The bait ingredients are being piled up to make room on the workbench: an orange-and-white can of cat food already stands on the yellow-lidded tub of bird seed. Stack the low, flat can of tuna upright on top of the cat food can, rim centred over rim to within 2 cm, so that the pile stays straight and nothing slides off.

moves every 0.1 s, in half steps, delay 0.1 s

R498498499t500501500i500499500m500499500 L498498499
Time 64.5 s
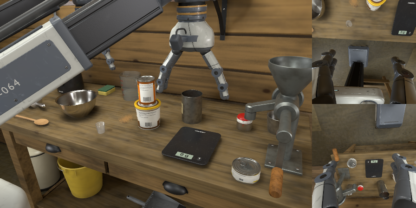C524 R522548377501600500412501547126t500425646i512574647m488574647e500498369 L450548447500600500589500454126t500575645i512426647m488426647e431496433

R504500501t500509500i500491500m500491500 L495498503
R511502506501502498500t500508502i500497501m500497501 L491498510500498500500
R527512515503506497500t500514504i500490503m500490503 L487496515500496500500
R543524522506510495500t500502499i500497499m500497499 L486496519500494500500
R558540529507514492500i500498499m500498499 L483498522500494500500
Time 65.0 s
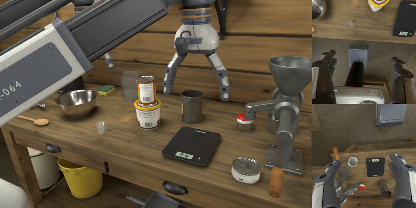C524 R527551380502600502414501550110t500437648i512564649m488564649e504500371 L448548449500600500590500456126t500575645i512426647m488426647e430496435

R564552531509520490500i500501498m500501498 L482498524500494500500
R565562533512524487500t500501499i500499499m500499499 L480498525500494500500
R564568531513526485500t500509502i500492501m500492501 L480498525500494500500
R558572529513528485500t500523502i500481502m500481502 L477498526500494500500
R554574528513530485500t500504501i500497501m500497501 L475496528500492500500
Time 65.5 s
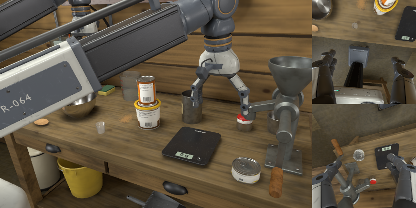C524 R545568389513599509426503567097t500443647i512558648m488558648e514514374 L444548456500600500592500461126t500575645i512426647m488426647e426497441

R550578526514530483500t500493498i500505499m500505499 L475496528500492500500
R549580526514528483500 L475498528501494498500
R545584523514528483500 L475498526501494498500
R541586521514528483500 L475498526502492501500
R538588520513526485500 L476496524502492501500
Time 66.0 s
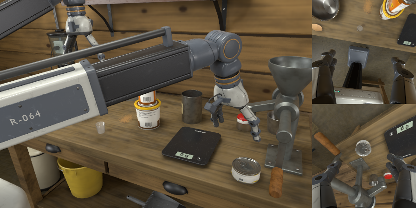C524 R557587395527595515444503583108t500437646i512562647m488562647e517530376 L438548462501600500594499466126t500575645i512426647m488426647e421497446

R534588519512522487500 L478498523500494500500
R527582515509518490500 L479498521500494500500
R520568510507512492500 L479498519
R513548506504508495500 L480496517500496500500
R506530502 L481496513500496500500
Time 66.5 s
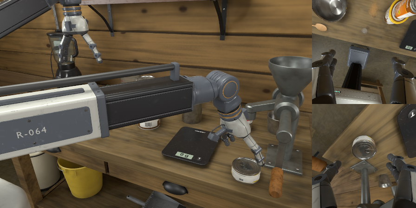C524 R565608400538591517458500591109t500437645i512562647m488562647e518550379 L433548468500600500596500471126t500575645i512426647m488426647e417497450

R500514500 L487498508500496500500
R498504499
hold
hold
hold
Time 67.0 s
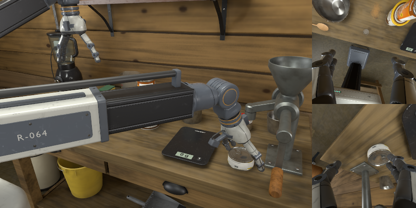C524 R566612400538591517459500591109t500437645i512562647m488562647e519555379 L431548470500600500596500473126t500575645i512426647m488426647e415497452

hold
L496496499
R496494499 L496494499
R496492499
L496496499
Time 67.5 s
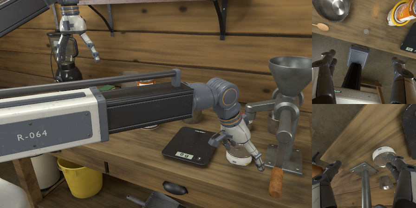C524 R565611400538591517459500591109t500437645i512562647m488562647e519555379 L431548470500600500596500473126t500575645i512426647m488426647e415496452

hold
hold
R499498510
R500498525500502500500
R502500547500506500500
R506502563500510500500
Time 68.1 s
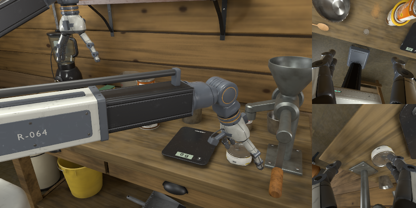C524 R566611403538591517460500592109t500437645i512562647m488562647e519554384 L431548470500600500596500473126t500575645i512426647m488426647e415496452

R508508569501512498500
R508514568501512498500
R509528557500510500500
R512542548500508500500t500506500i500497500m500497500
R512548529501506498500t500507500i500496500m500496500
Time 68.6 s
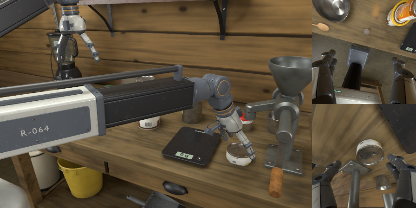C524 R568616420540591513469500595108t500437645i512562647m488562647e522560400 L431548470500600500596500473126t500575645i512426647m488426647e415496452

R508546513
R505534504t500502500i500496500m500496500
R504522501502500501500t500501500i500496500m500496500
hold
Rt500502501
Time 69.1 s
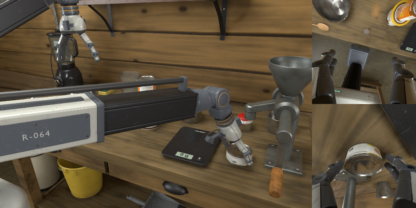C524 R571626423541591513471500596096t500443645i512556647m488556647e524568403 L431548470500600500596500473126t500575645i512426647m488426647e415496452

Rt500501500
Rt500509500i500491500m500491500
Rt500510500i500489500m500489500
Rt500509500i500489500m500489500
Rt500501500i500496500m500496500
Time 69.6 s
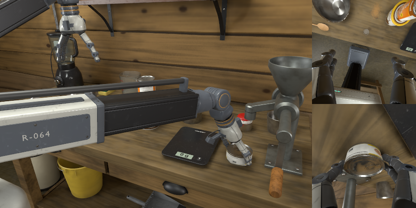C524 R571626423541591513471500596081t500451646i512548647m488548647e524567402 L431548470500600500596500473126t500575645i512426647m488426647e415496452

Rt500499500
Rt500506500i500493500m500494500
Rt500513500i500489500m500489500
Rt500514500
Rt500517499i500486499m500486499
hold
Ri500486499
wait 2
R498486499
R496472499
R492446504500498500500
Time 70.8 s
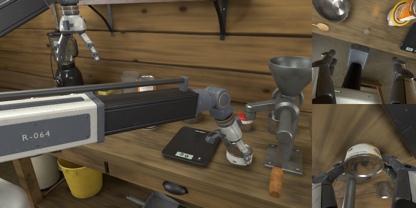C524 R571624423541591513471500596078t500451646i512546647m488545647e524566402 L431548470500600500596500473126t500575645i512426647m488426647e415496452

R487422508500496500500
R478404516500492500500
R470398522500488500500
R461400532500484500500
R452404539500482500500
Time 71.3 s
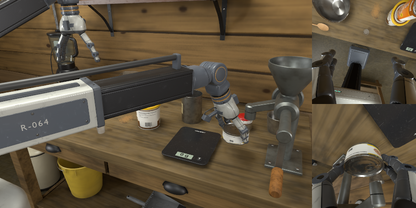C524 R565602428539591516463500593078t500451646i512546647m488545647e519547405 L431548470500600500596500473126t500575645i512426647m488426647e415496452

R446410546500480500500
R440418550500478500500
R435426555500476500500
R430432558500476500500
R429438559500476500500
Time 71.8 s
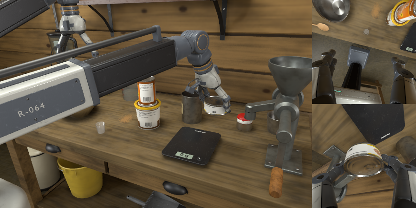C524 R549583442535591523446500584078t500451646i512546647m488545647e507530412 L431548470500600500596500473126t500575645i512426647m488426647e415496452

R426444563500474500500
R423450564500474500500
R421456565500474500500
R420462567500474500500
R418466568500474500500
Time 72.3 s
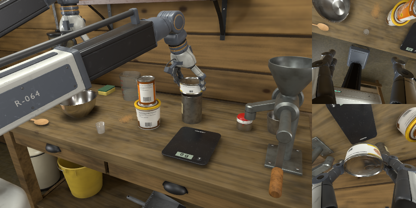C524 R529571459529591530428501569078t500451646i512546647m488545647e494521422 L431548470500600500596500473126t500575645i512426647m488426647e415496452

R418470568502476501500
R418474568502478501500
R417482570500478500500
R415486570500480500500
R415490570500482500500
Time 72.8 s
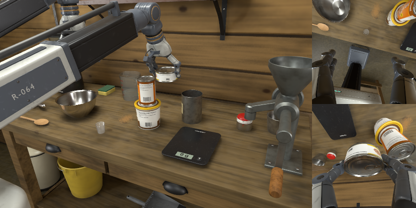C524 R508566477523591535416501554078t500451646i512546647m488545647e479517435 L431548470500600500596500473126t500575645i512426647m488426647e415496452

R418494568502484501500
R429496559502488501500
R444498545500492500500
R461500530
R476500518
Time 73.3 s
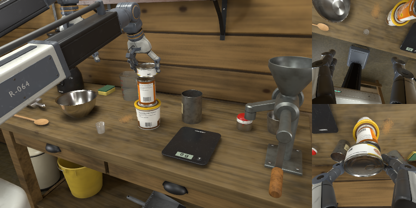C524 R492566491520591537411501546078t500451646i512546647m488545647e467517447 L431548470500600500596500473126t500575645i512426647m488426647e415496452

R487498507502500501500
hold
hold
L499498497
hold
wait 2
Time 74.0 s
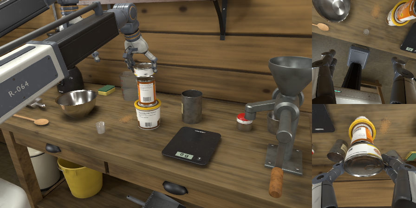C524 R490567492519591538411500546078t500451646i512546647m488545647e466517447 L431548470500600500596500473126t500575645i512426647m488426647e415496452

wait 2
R501498498
R501502498
R503506499
R503506499
R503506499
R503504499
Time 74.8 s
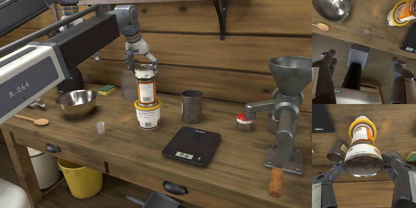C524 R491569492519591538411500546078t500451646i512546647m488545647e467519447 L431548470500600500596500473126t500575645i512426647m488426647e415496452

R501504498
R499502497
R498502499
R498502499
R499502497
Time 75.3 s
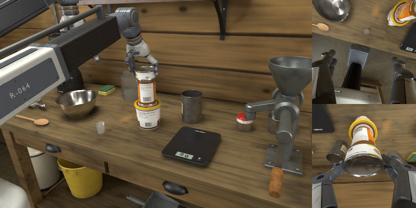C524 R491570492519591538411500546078t500451646i512546647m488545647e467520447 L431548470500600500596500473126t500575645i512426647m488426647e415496452

R499502497
R499502497
R499504497
R499496497
hold
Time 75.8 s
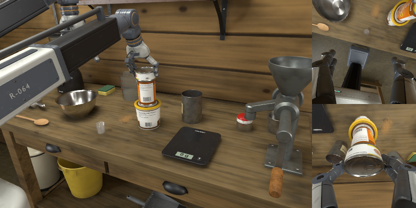C524 R491571492519591538411500546078t500451646i512546647m488545647e467521447 L431548470500600500596500473126t500575645i512426647m488426647e415496452

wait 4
Rt500509500i500492500m500493500
Rt500501500i500499500m500499500
Rt500499500i500501500m500501500
Rt500498500i500503500m500503500
Rt500497500i500504500m500504500
Rt500493500i500507500m500508500
Rt500493500i500508500m500509500
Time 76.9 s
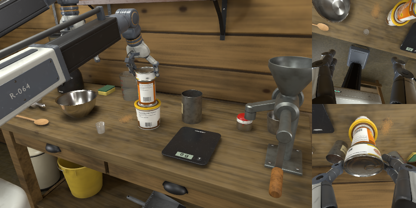C524 R491571492519591538411500546085t500447646i512550647m488549647e467521447 L431548470500600500596500473126t500575645i512426647m488426647e415496452

Rt500495500
hold
hold
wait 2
R499494497t500493500i500507500m500507500
R497486497t500485500i500516500m500516500
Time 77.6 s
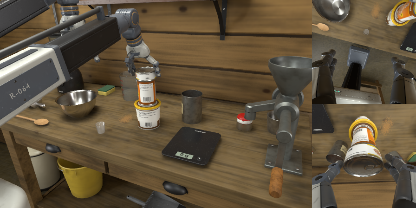C524 R491571492519591538411500546098t500441646i512557647m488557647e467521447 L431548470500600500596500473126t500575645i512426647m488426647e415496452

R494472492t500485500i500516500m500516500
R492454487
R490436480
R487418475
R482406469
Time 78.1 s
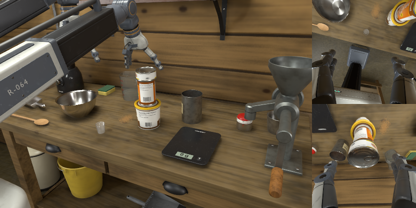C524 R490558489520591538411500546126t500425646i512574647m488574647e466510444 L431548470500600500596500473126t500575645i512426647m488426647e415496452

R481402467
R481408467
R483416467
R486432472
R490454480
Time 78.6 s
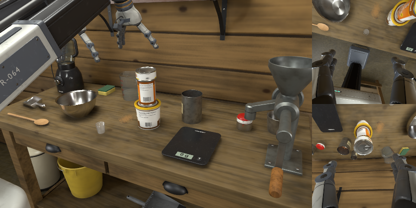C524 R486538481520590538411500546126t500425646i512574647m488574647e463495439 L431548470500600500596500473126t500575645i512426647m488426647e415496452

R493474489
R495488494
hold
hold
hold
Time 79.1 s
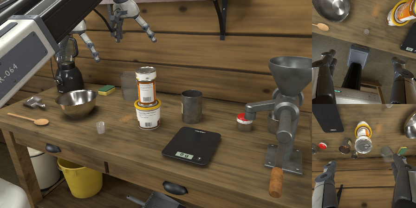C524 R485534480519591538411500546126t500425646i512574647m488574647e462489437 L431548470500600500596500473126t500575645i512426647m488426647e415496452

hold
hold
hold
hold
hold
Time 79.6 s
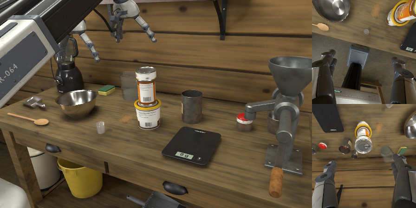C524 R485534480519591538411500546126t500425646i512574647m488574647e462489437 L431548470500600500596500473126t500575645i512426647m488426647e415496452

done
